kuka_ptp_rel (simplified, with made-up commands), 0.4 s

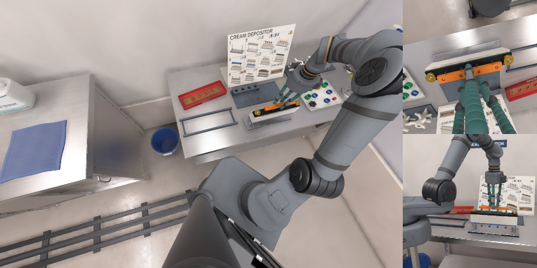R joints 22 -47 31 93 -18 66 106, 559 104 166, 0 -1 -100, -99 15 0, 33. Torso joints 738. Base. Camera -15 202 766, 29 21 -93, 59 -81 0

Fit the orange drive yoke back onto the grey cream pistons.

PTP_REL {A1 0.12, A2 -0.13, A3 0.65, A4 0.41, A5 0.39, A6 -1.26, A7 0.69}
GRIP(20.8)
